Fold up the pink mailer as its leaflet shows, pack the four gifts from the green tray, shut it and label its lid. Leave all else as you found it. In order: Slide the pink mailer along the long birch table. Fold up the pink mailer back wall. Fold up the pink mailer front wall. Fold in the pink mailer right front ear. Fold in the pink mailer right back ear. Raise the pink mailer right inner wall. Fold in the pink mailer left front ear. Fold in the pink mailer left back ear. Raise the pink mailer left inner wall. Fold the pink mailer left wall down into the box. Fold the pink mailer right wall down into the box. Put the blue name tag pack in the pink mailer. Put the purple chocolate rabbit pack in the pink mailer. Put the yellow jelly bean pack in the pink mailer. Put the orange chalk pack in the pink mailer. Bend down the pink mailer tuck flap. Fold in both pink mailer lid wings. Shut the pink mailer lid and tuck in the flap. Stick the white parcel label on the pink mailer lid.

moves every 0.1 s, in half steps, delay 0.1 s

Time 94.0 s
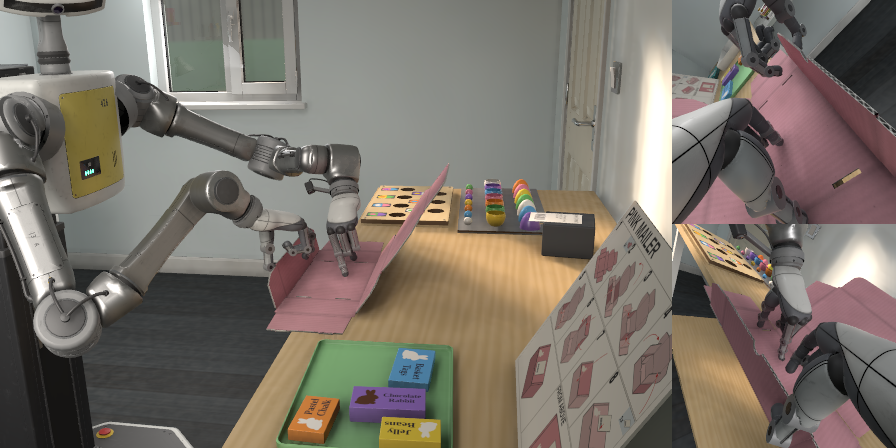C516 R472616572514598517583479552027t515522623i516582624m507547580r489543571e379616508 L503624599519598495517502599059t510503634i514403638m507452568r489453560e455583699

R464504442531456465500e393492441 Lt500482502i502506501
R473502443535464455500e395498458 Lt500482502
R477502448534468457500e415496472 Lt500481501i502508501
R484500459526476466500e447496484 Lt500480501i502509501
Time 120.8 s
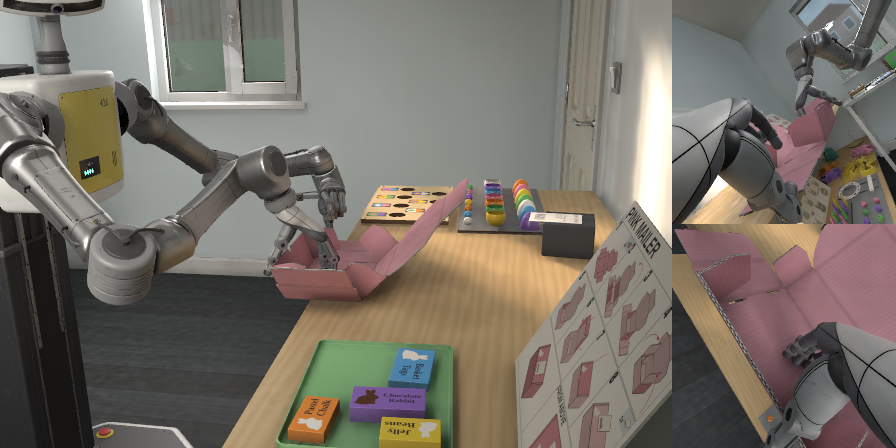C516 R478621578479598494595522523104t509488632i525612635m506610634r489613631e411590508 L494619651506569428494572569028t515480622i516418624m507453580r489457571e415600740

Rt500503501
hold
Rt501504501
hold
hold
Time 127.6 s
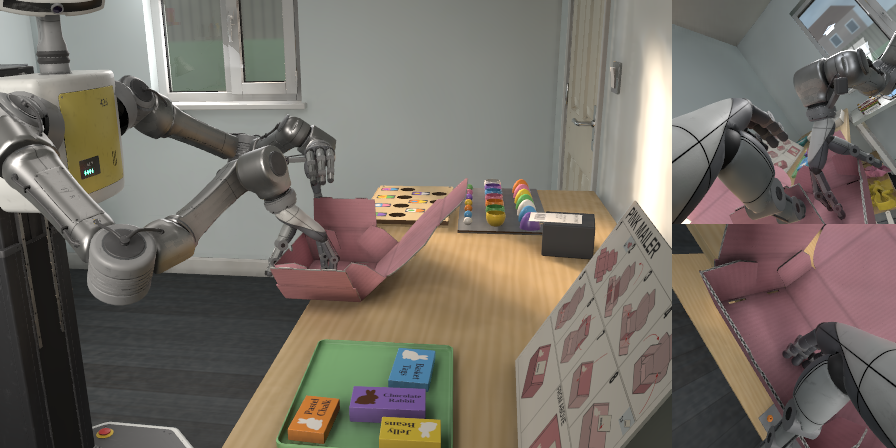C516 R478621577479598494595522523103t509491633i525612635m507610634r489613631e411590508 L489587613506569428495572569083t511498634i525399636m506399636r489399631e433588734

L528542585t498515497i500491499m500490500r500491500e462518527
L530558584t499511497r500493500
Rt500499499 L534562570501498507500t500502500
L539550541503494527500t500497502i500499500
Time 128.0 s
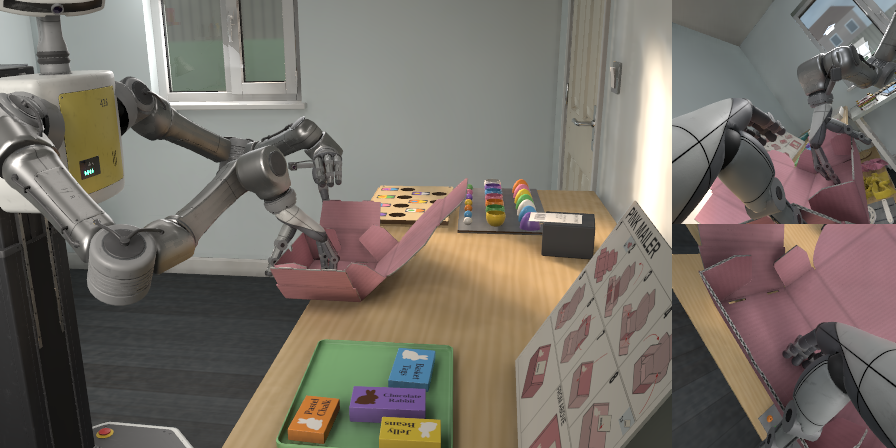C516 R478621578479598494595522523103t509491633i525612635m506610634r489613631e411590508 L493594628506569428495572569104t508514631i525389635m506389636r489388632e427591738

Rt500499500 L544534516505490547500t501495502
L545522498507490560500
L543520493507488564500e547462483
Rm501522497 L544518491509486565500
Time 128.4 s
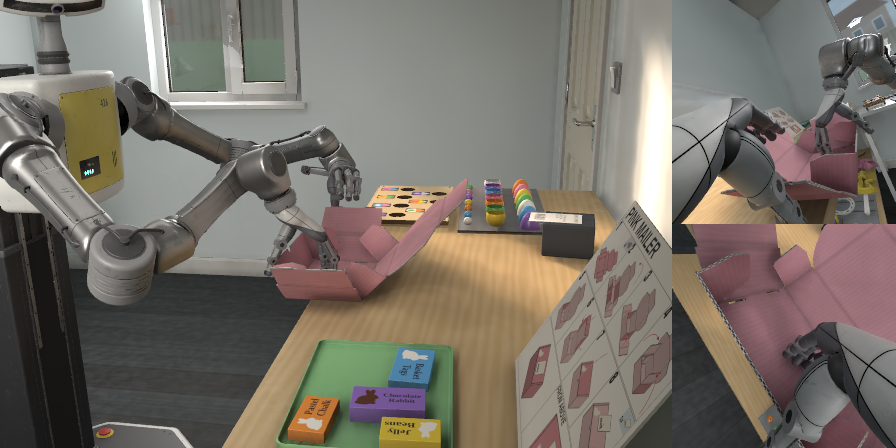C516 R478621578479598494595522523104t509489632i525612635m506610634r489613631e411590508 L500603633490570429472566569104t509510633i525388635m506388636r489387632e430590735

L546520492509486565500
L546520492507486564500
Rt500503501m501522498 L544520491507486564500
L544520491507486564500
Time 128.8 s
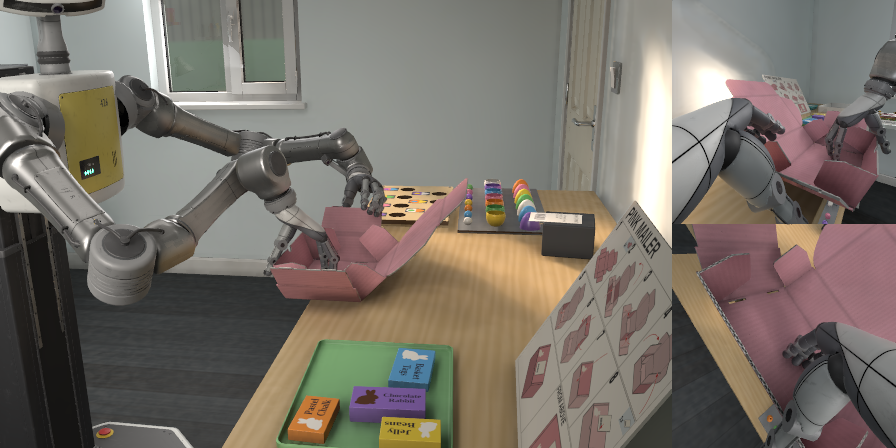C516 R478621578479598494595522523104t509488632i525612635m506610634r489613631e411590508 L509607632462561430436538567104t509510633i525388635m506388636r489387632e441583728

L544522491507486564500
Rt501504501 L547522490507484564500e540476454
L554522487508484562500e544474442
Rm501522497 L567522483510480559500e551472428
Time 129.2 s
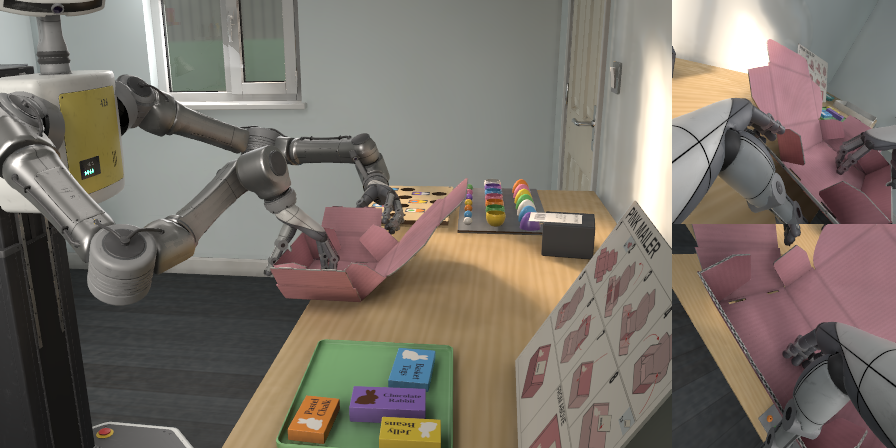C516 R478621578479598494595522523104t509490633i525612635m506610635r489613631e411590508 L518610630445541428421501561104t509510633i525388635m506388636r489387632e450578718

L570520473513478554500
Rt500502500 L552504461516480541500
Rm501523497 L527488449515486530500
Rt500502500 L505478443514490520500
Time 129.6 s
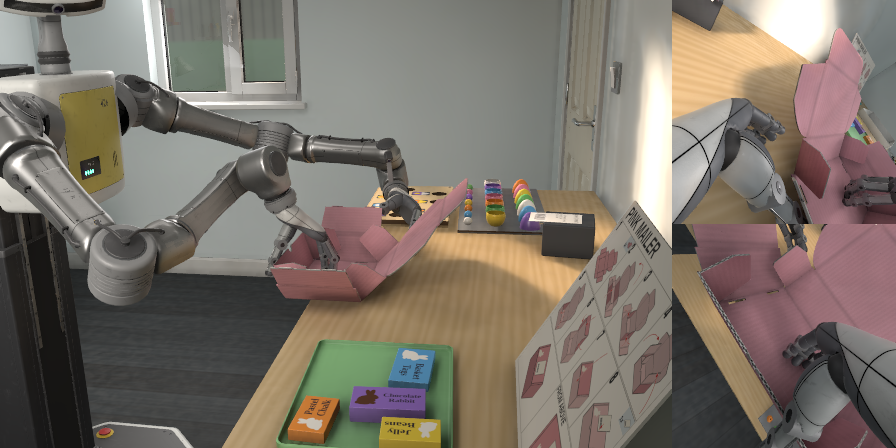C516 R478621578479598494595522523103t509492633i525612635m507609635r489613631e411590508 L530612624443527423419468549104t509510633i525388635m506388636r489387632e458572705

Rt500502500 L494476441513494514500
L488480445508496509500
L485482450504498505500
L475488463
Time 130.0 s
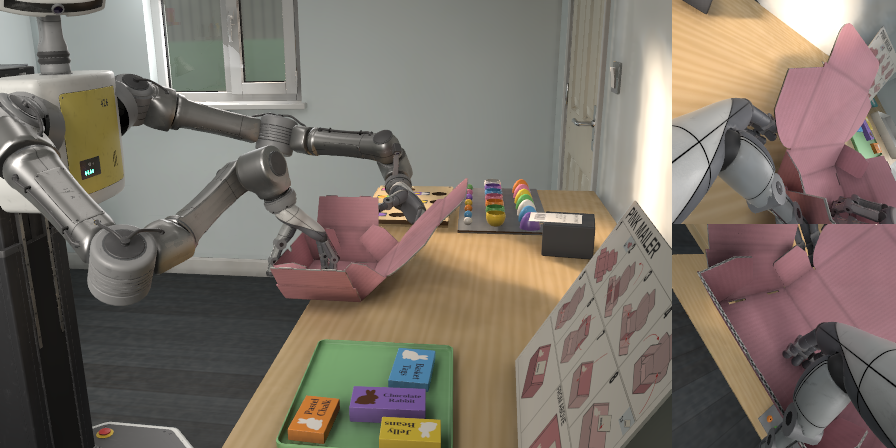C516 R478621578479598494595522523101t509494633i525612635m506610635r489613631e411590508 L528607612443527423421457543104t509511633i525388635m506388636r489387632e460569704

L466490478499498497500e492494530
L457494494497498494500e485498547
L454498504495500493500t500499500e480502551
L452498507494500494500
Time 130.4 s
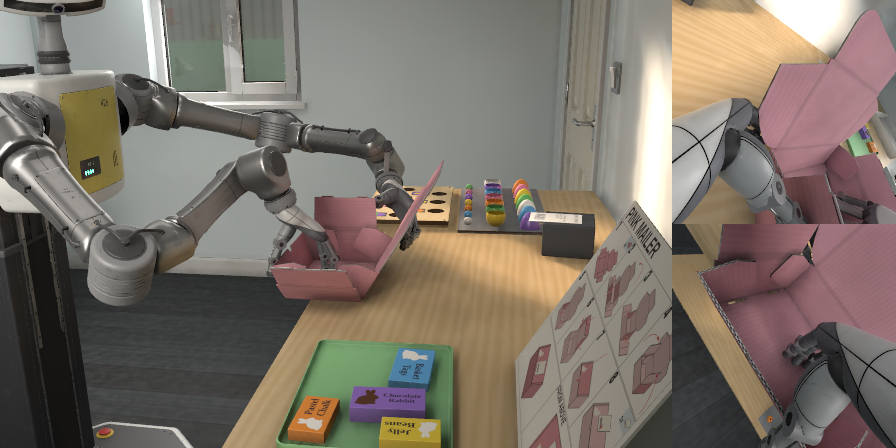C516 R478621578479598494595522523101t509494633i525612635m506610635r489613631e411590508 L522605608444528422420458543104t509510633i525388635m506388636r489387632e458568709

L455498506494500494500
Rm501524496 L457498507494500494500i501500500
L465500505494500494500
L478500502
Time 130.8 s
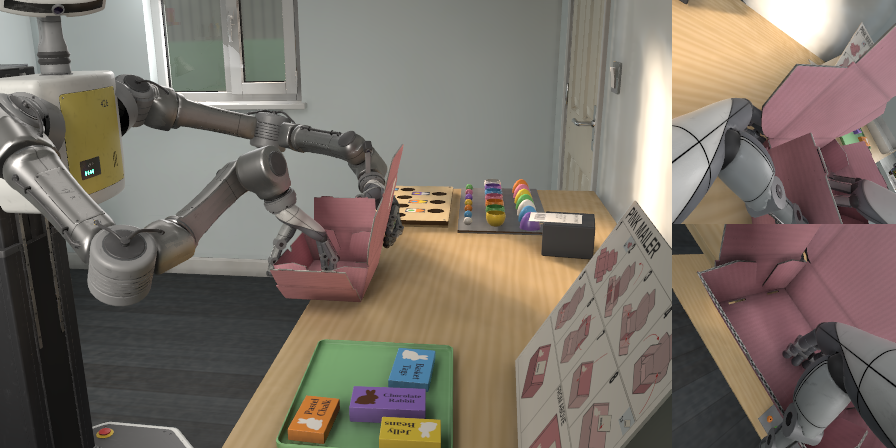C516 R478621578479598494595522523101t509494633i525612635m506610635r489613631e411590508 L513604610446528421418464544104t509509633i525387635m506387635r489386631e454569719

Lt500501500
Li499500500r500503501
Lm500502500
Lr499504501
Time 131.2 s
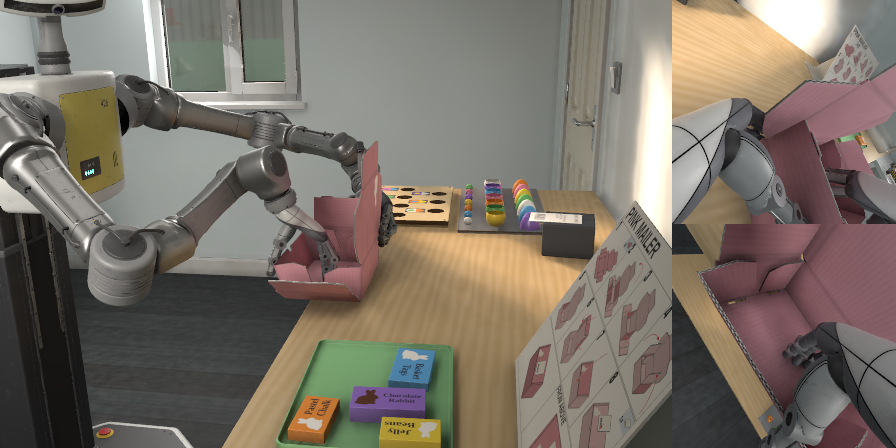C516 R478621578479598494595522523101t509494633i525612635m506610634r489613631e411590508 L510604610446527420417466544104t509511633i525388635m506387635r489385631e452569722

Lm500502500
Lr500505501
Lm500502500r500505501
Lt500499500
Lr500505501
Lm500503501
Lr500506501
hold
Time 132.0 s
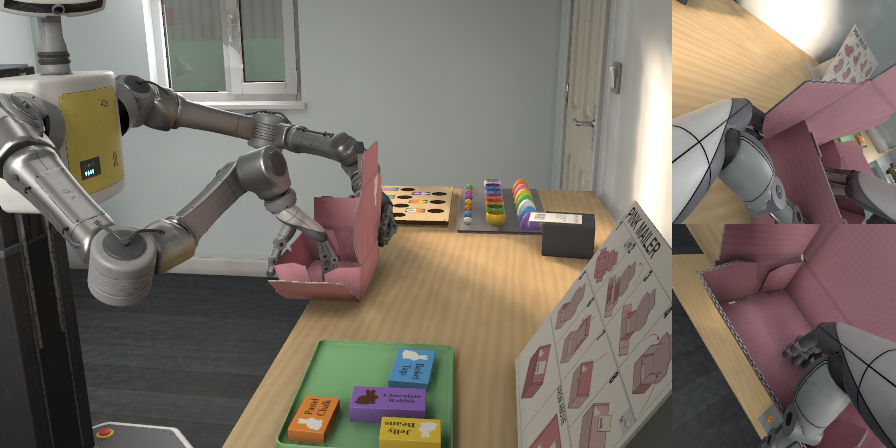C516 R478621578479598494595522523101t509494633i525612635m506610634r489613631e411590508 L510604610446527420417466544104t509511633i525388635m506387635r489386631e452569722

Lt500498500r500506502
Lt500497500
Lm501501500
Lt500497501
Lt500497501
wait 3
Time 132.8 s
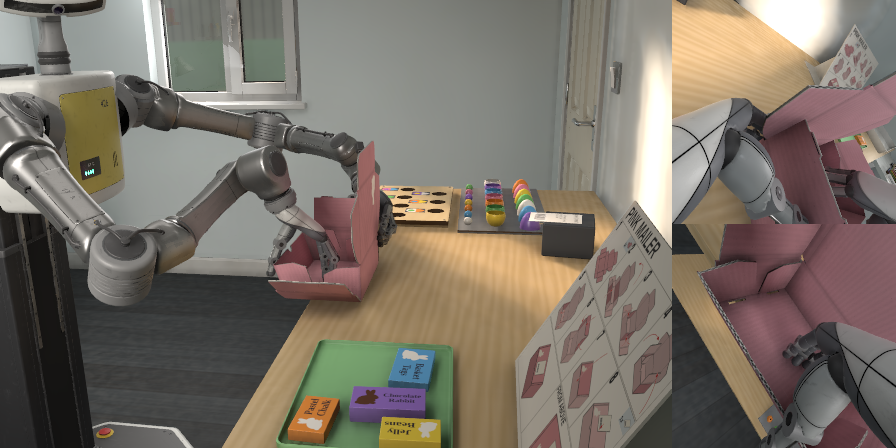C516 R478621578479598494595522523101t509494633i525612635m506610634r489613631e411590508 L510604610446527420417466544104t509508633i525388635m506388635r489386631e452569722

Lm499500500
hold
Lr500506501
hold
Rt501507503i500495501m501506501r500497500
R501530498t501504501i500492501m500496501r500494500
R504530500499500513500t500501500m500494501r500491500 Lr500506502
R503530499t500497499i500495500m500494501r500494500
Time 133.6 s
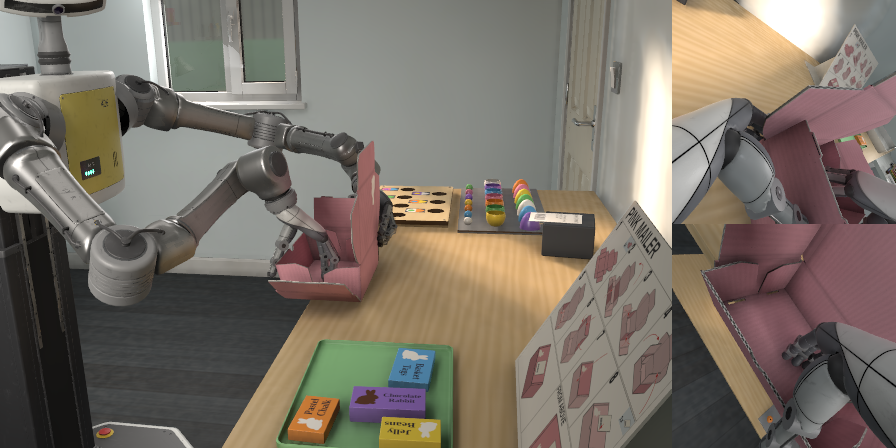C516 R479621578479598494595522523093t510496634i525606635m506605635r489609631e412590508 L510604610446527420417466545104t509508633i525388635m506388635r489387631e452569722

R500530500i500495500m500495501r500494500 Lm500499500
R498530499t500502500i500499500m500499500r500494500
R498530499t501521502i499492501m500496500r500494500
R497530498t502538501i499484501m500492500
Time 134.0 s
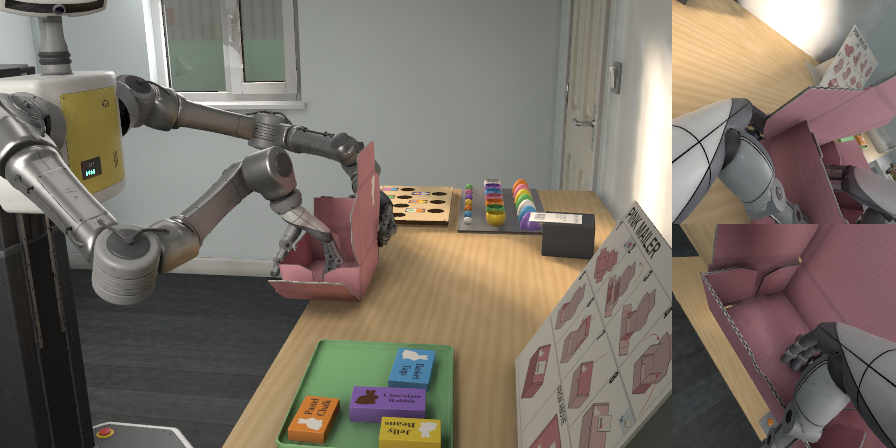C516 R481621578479598495595522523090t509494633i525601635m506599635r489600631e412590509 L510604610446527420417466545104t509508633i525388635m506387635r489387632e452569722

R498532499t502544498i499478501m500490500 L499500497502500501500
R497532498t500526498i499483501m500494500 L497500489502494501500
R495532497t501520494i500476498m500487498r500497500 L494500478502490501500
Rt500511497i500481499m500491500r500493500 L491504472500484504500r500505501
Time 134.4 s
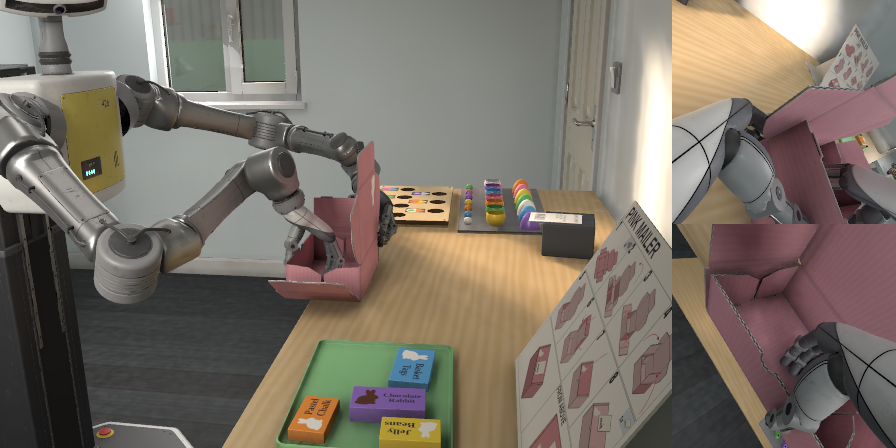C516 R482621579479598496595521523057t513519635i524596636m506590635r489598631e413590510 L510604609448528419416466542104t509508633i525388635m506387635r489387632e452568722

Rt499506498i500486499m500496500r500491500 L492510470500482504500t500498500
Rt499501500i500500501m501502501r500490500 L491518472500478504500e510466499
Rt499499500i500504501r500491501 L490522473498480503500r499503501e516456493
Rt499498500i501506502m501504501 L489524475495486501500e514472487
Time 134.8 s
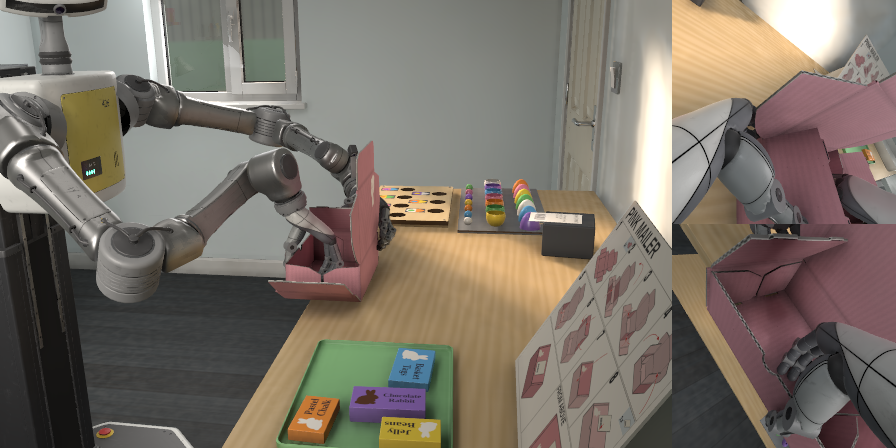C516 R482622579477597495594524523047t513518634i524580634m506581634r489588631e413590510 L510606605457527414412465533104t509509633i525388635m506387635r489389632e453564723

Rt499498500i501507502m500505501 L491524479496492500500e512492484
Rt499497500 L495518485r499503500e508500486
Ri500508502 Le506500490
Rt499498500 Lr498503501
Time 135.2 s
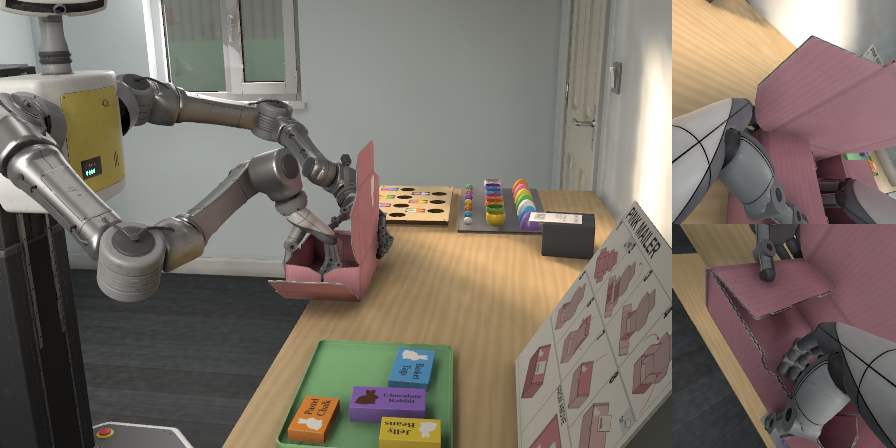C516 R482622579476597495594524523051t513514634i524580634m506582634r489583632e414590510 L509609602463524410410466528103t509507633i525388635m506387635r489387631e455560722

Rt500503500i501503502m500500502r500497500 Lr498503501
Rr500494500 Li501500500
Rm500500501
R490518494t500502500i500505501m500501501r500498500 L499504495
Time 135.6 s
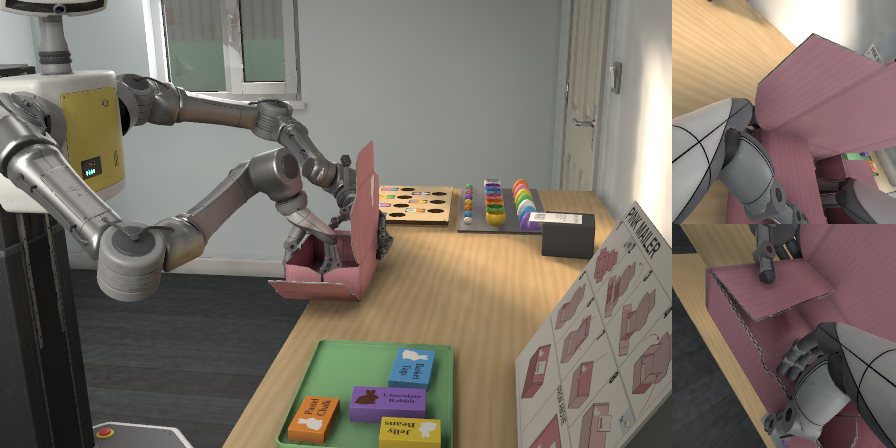C516 R482622579476597495594524523050t513514634i524579634m506581634r489580632e414590510 L508609602462524410411465528103t509507633i525388635m506387635r489387631e455560721

R486504497t499497500i501511501m500508501r500508501
R482484495t498489500i500518501m500516501r500520500 Lr498503501
R482456492t498485500i500519501m500520501r500519500
R483428486i500517500m500515500r500516499 L498504496501498498500i499500500
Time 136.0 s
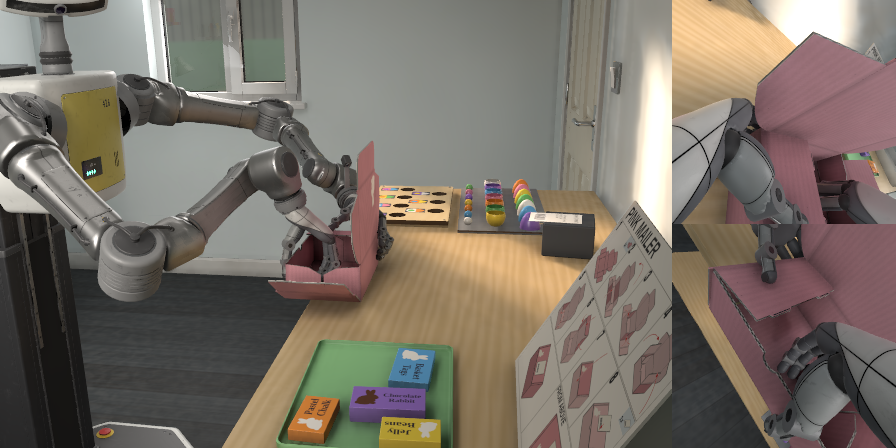C516 R480621578474596494594526523062t512510634i525588635m506589635r489587633e414589510 L509610602462524411411465528104t509507633i525388635m506387635r489387631e455560721

R482408476i500507500r500509499 L498510496499496497500r499502501
R482404471 L498516496499496495500
R485416473e511446476 L498520499499496495500
R489440480e508446474 L502518501500496496500
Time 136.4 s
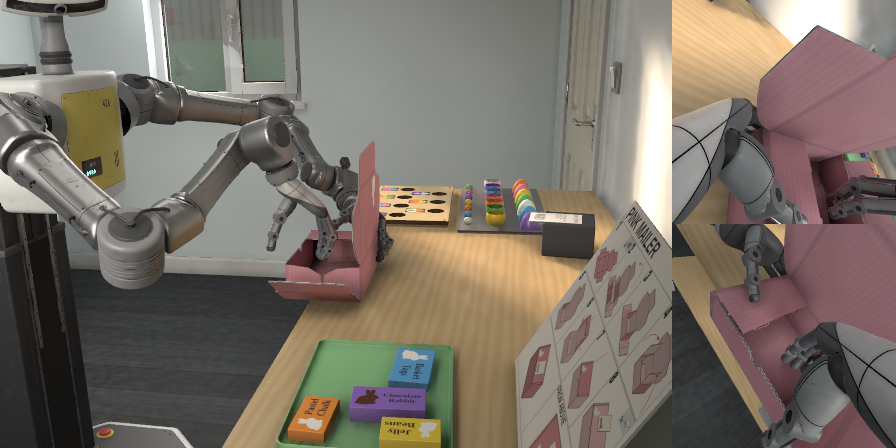C516 R477604574474596494594527523088t510499634i525603636m506603635r489603631e416581506 L509611601464524410410467527104t509508633i525388635m506387635r488388632e456558721

R494468487 Lr500501500
hold
hold
L500508500
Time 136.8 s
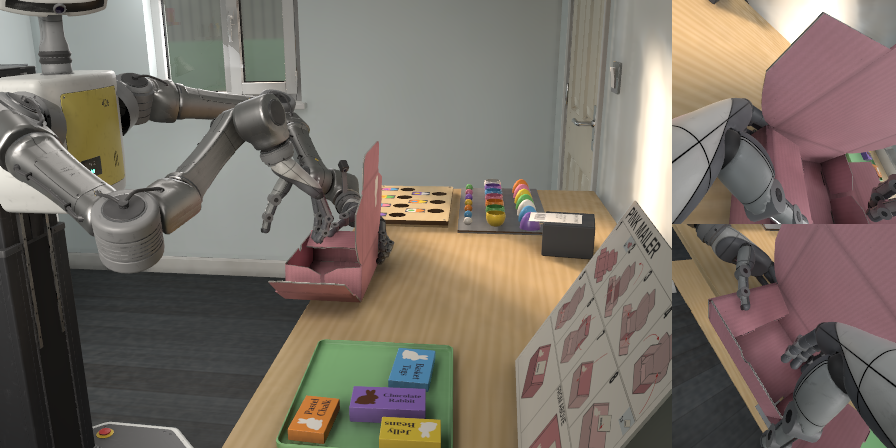C516 R476596572473596494594527523088t510499634i525603636m506603635r489604631e417574502 L509612601465524409409468526104t509508633i525388635m506387635r488388632e457555719

Li501500500
Lr501500500
R498498499
R497498498 Lr500499500
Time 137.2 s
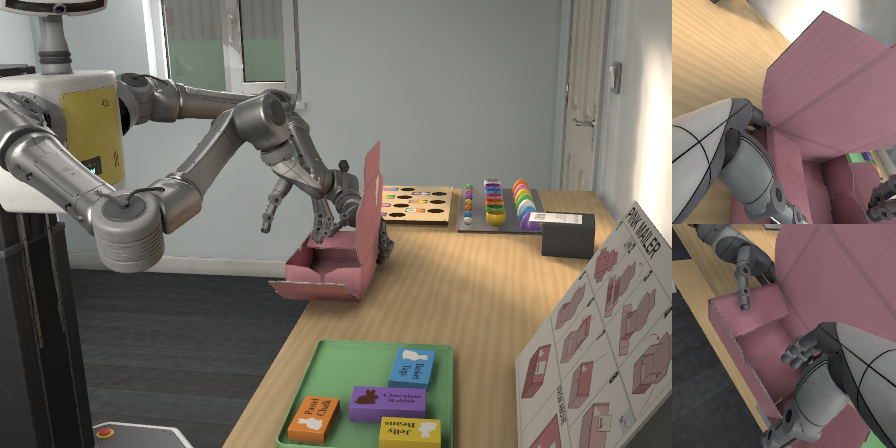C516 R476596572473596494594527523088t510499634i525603636m506603635r489604631e417574502 L509612602465524409409467526104t509508633i525388635m506387635r488388632e457554719

hold
Li499500500
hold
hold
R505498507506494494500t500499500r500499500
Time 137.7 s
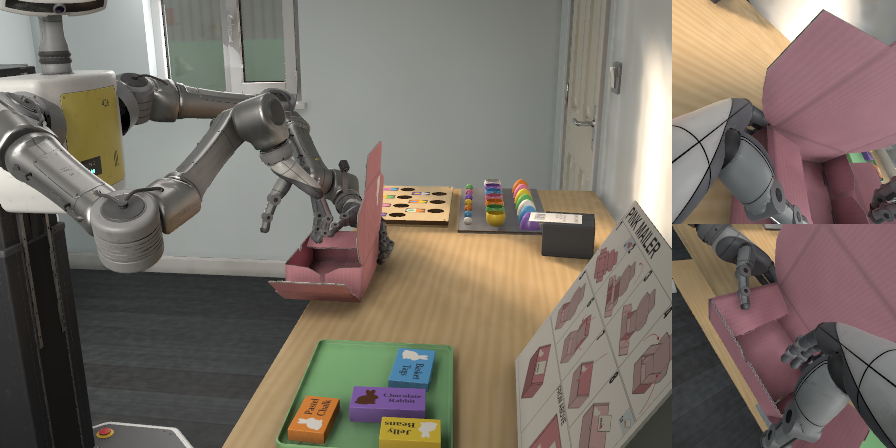C516 R476596571473596494594527523088t510499634i525603636m506603635r489604631e417574502 L509612602466524409409467526104t509509633i525387635m506387635r488387632e457554719

R511494518511484485500t500503500i500497500m500496500r500496500
R519490531521472475500i500499500m500499500 Li500501501
R525488542529464466500t500517501i500492501m500495500
R530488549535458458500t500500499i500499500m500498500
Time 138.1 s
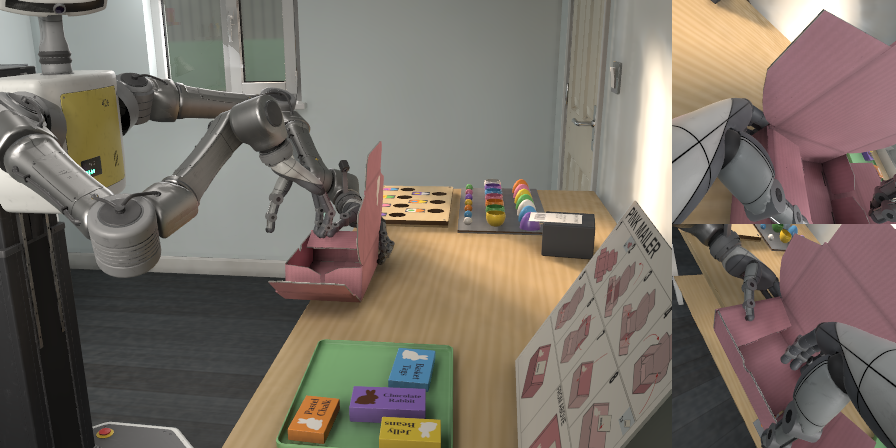C516 R479595576486599501592513538083t511502634i525601636m506601635r489600631e413579501 L509612602466524409409467526104t509509633i525387635m506387635r488387632e457554719

R534486554539454456500t500503500i500498500m500498500
R536486555539452456500t499494499i500502499 Li499501500
R536488553539450456500
R536490553540450454500
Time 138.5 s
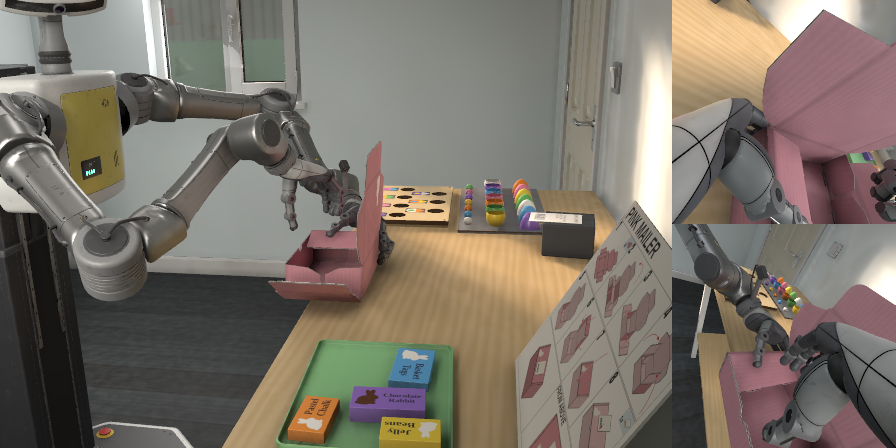C516 R486593587508597522577480561077t511506634i525598636m506599635r489600631e408586502 L509612602466524409409467526104t509509633i525388635m506387635r488387632e457554719

R537492551540452454500 Li500497499
R539498548537458459500
R541506544530466467500 Li501496499
R538522538520478477500 Li501496499
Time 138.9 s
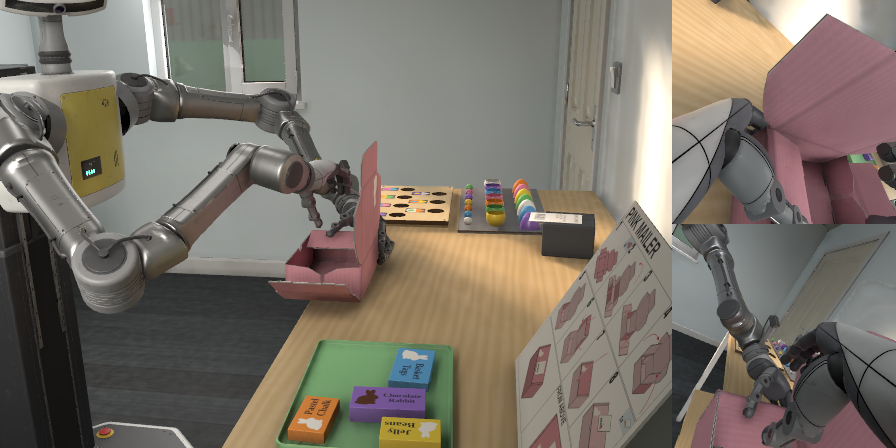C516 R495591600524580555538441571080t511503634i525599635m506599635r489600631e408593507 L509612602466524409409467526104t509509633i524390636m506387635r488387632e457554719

R534536529510490490500
R528542520 Li500498499
R520536514501500498500
R510530506
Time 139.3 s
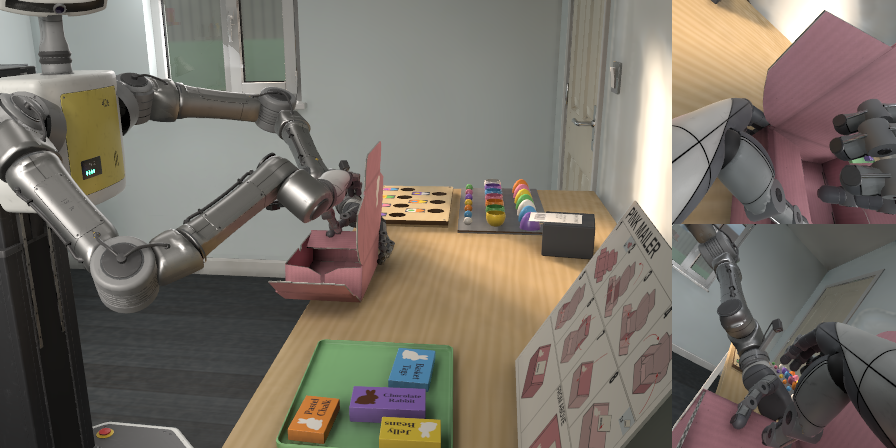C516 R501596605525574562528433569080t511503634i525599635m506599635r489600631e411596514 L509612602466524409409467525104t509509632i525387635m506387635r488387632e458553719

R501522503 L498504499
R498512499 L502498504e475568520
L511490518e459602532
R499502502 L518486554e449592545
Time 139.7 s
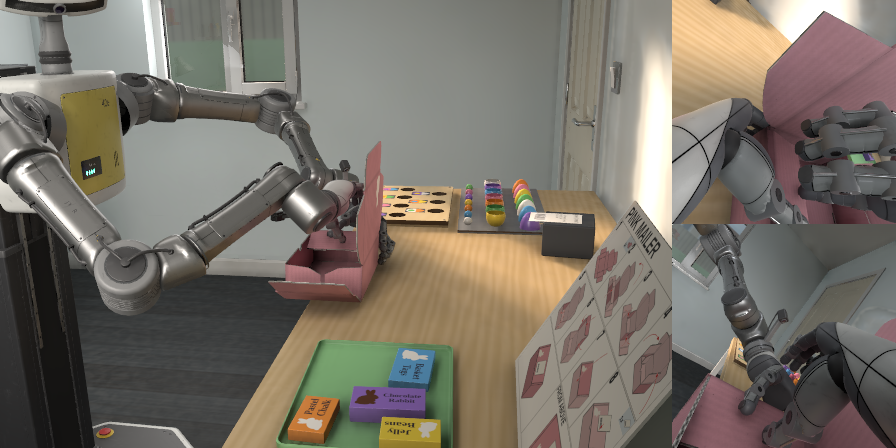C516 R503601606526574562528433569079t511504634i525599635m506599635r489600631e410598516 L510612602465525409409467526103t509507633i525389635m506387635r488387632e454563722

Rt500498500 L519480584
L518480605i500497499
Rt500497500 L520480610500500496500i500498499
L512472608509500484500t499503500
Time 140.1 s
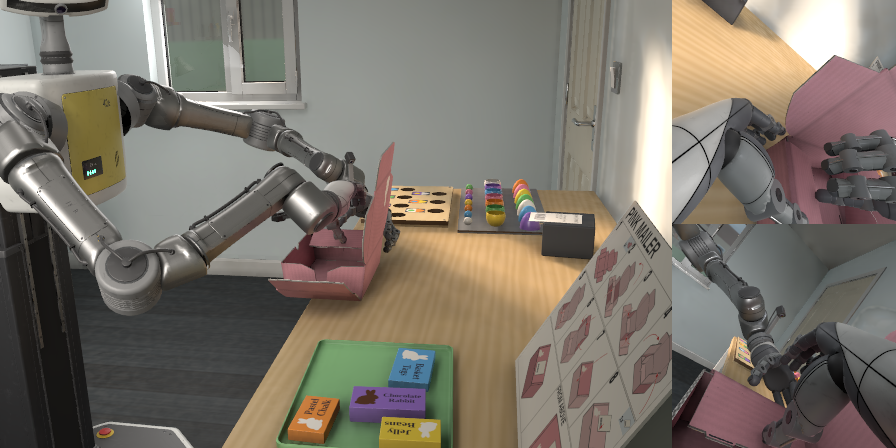C516 R503601606525574562528433569079t511504634i525599635m506599635r489600631e410598516 L514609617466525409409468525101t509506633i525390635m506387635r488387632e446569731

R498500499499500502500 L499464594520500470500t499504500
R497502501494500503500 L488460569525498461500
R498504503488500505500 L483464546526498459500
R501504505482500508500t500497500 L478466531527498460500
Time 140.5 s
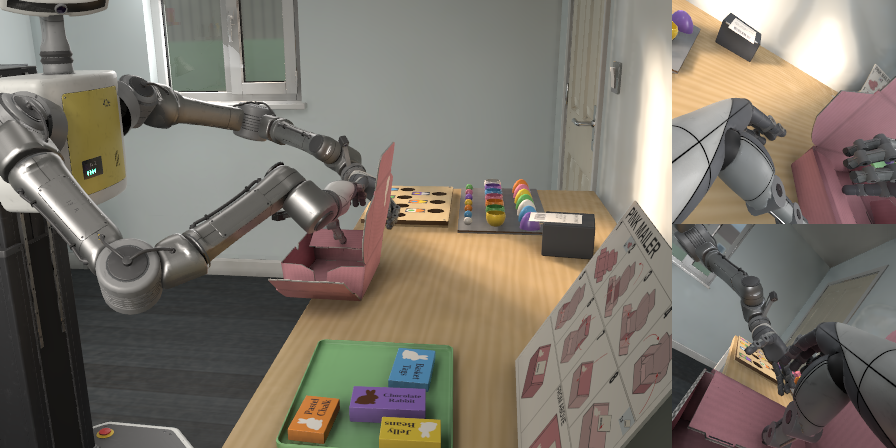C516 R503602606524576560528435570079t511503634i525599635m506599635r489600631e411597515 L515604637473540413404482521104t509510633i524392636m506387635r488387632e438562743

R502508508475500511500 L472466525527500460500e462502534
R503508511471500511500 L470466524526500459500e455538530
R502510513471500511500 L470466529528498454500e452544528
R502508508474502508500t500498499 L470460533531496449500
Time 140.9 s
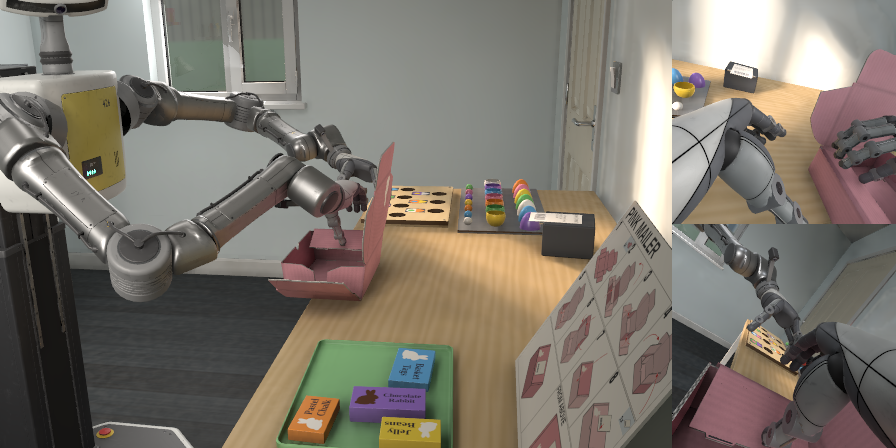C516 R503604608519586547532449580081t511502634i525599635m506599635r489600631e417591516 L511598644488562423402506519104t509510633i524392636m506387635r488387632e430559751

R500506504482502508500t500499499 L470462532530496451500
R497502501491500504500 L475470523525498461500
L483482513517500475500
L493492505
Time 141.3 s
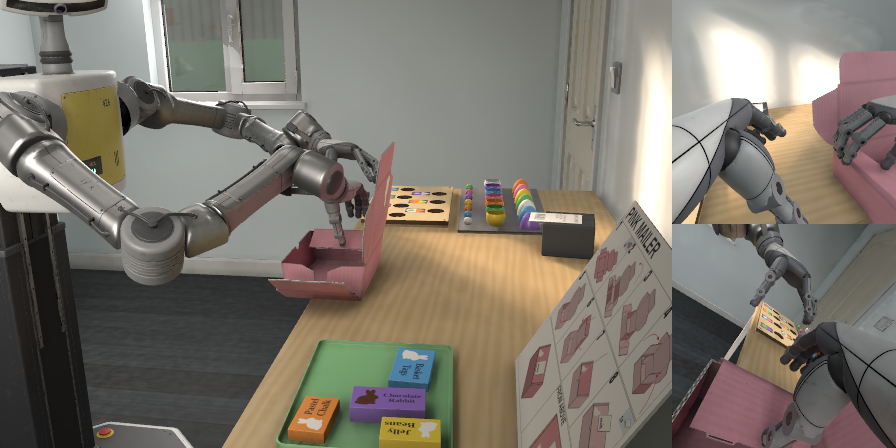C516 R504605609514593534535463586082t511501633i525599635m506599635r489600631e421585517 L507591651513577438408533521104t509510633i524392636m506387635r488387632e421564756

R498500499t500500501
hold
hold
Rt500501500
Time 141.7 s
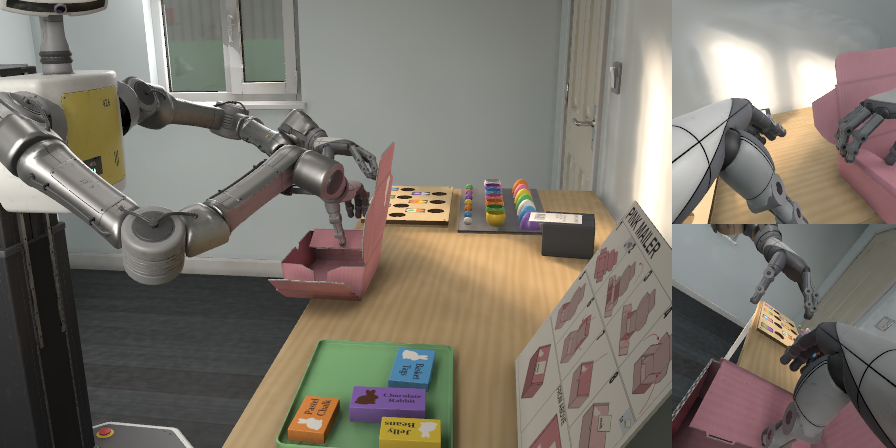C516 R504606609514593534535463586081t511502634i525599635m506599635r489600631e421585517 L506590652517578440410537523104t509510633i524392636m506387635r488387632e420564757

hold
L494496499
hold
Rt500501500
hold
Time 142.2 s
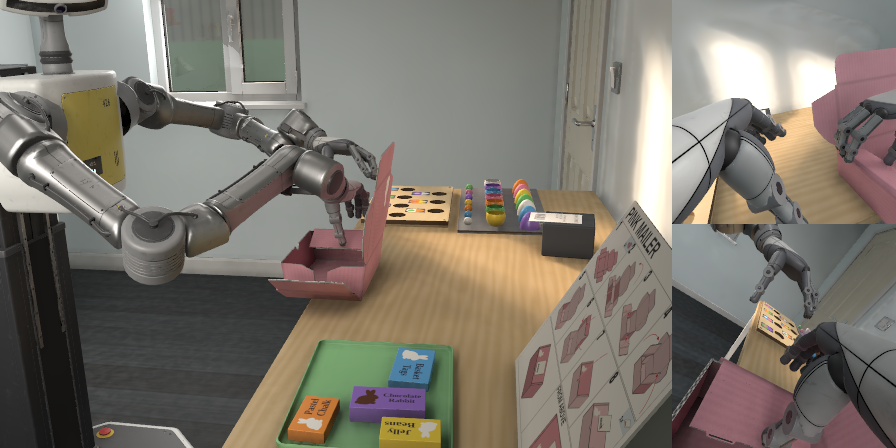C516 R504606609514593534535463586081t511502634i525599635m506599635r489600631e421585517 L506590652517578440410536523104t509510633i524392636m506387635r488387632e419564757

hold
R497504501491498504500t501503500i500496500m500497500r500496500 Lt501495501i500499499m500504500r500503500
R497510501480494507500t501505500i500495500m500495500r500495500 Lt501492501i500502499m500507500r500507500
R496512502474492508500t501505500i500495500m500495500r500495500 Lt502490500i501505499m500510500r500509500
R497512501473494510500t501505500i500495500m500495500r500495500 Lt502490500i501506499m500510500r500510500
